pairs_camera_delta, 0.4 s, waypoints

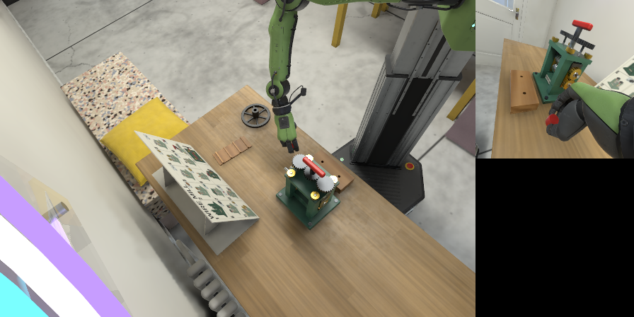R 208 -50 1166, 31 53 79, -4 84 -54, 15, tips 15 32 124, 23 63 125, 5 61 125, -10 42 56. Base. Camera 1071, -11 -49 -86

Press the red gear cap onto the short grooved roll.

position x=-29 y=+7 z=-31 rotation rx=-8.3 ry=+21.6 rz=+2.6 grip=-15 thumb thumb_x=+3 thumb_y=+23 thumb_z=-9 index index_x=-2 index_y=-13 index_z=-4 middle middle_x=+0 middle_y=-11 middle_z=-5 ring ring_x=+0 ring_y=-1 ring_z=+0 | base forward=+0 left=+0 turn_left=+0.0
